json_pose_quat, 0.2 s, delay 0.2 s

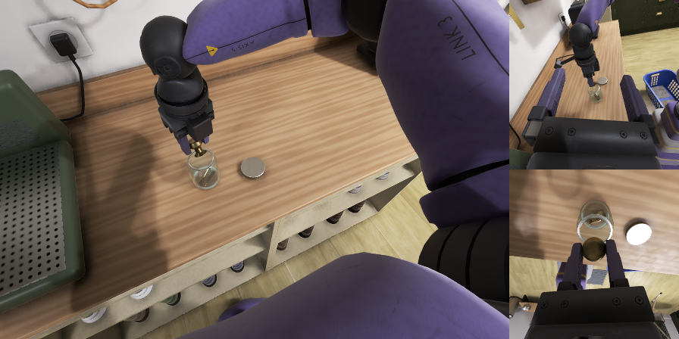R 394 -65 123, 8 2 -100, 25 -97 0, 27. L 318 141 334, 9 -99 -7, -94 -6 -34, 68. Camera 102 -31 460, 48 -25 -84, -46 -89 0
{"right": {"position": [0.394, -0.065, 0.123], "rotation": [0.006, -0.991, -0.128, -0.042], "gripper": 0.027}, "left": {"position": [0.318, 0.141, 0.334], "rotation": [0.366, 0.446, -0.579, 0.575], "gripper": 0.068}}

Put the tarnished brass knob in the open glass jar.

{"right": {"position": [0.397, -0.066, 0.109], "gripper": 0.000}, "left": {"rotation": [0.366, 0.446, -0.580, 0.575]}}
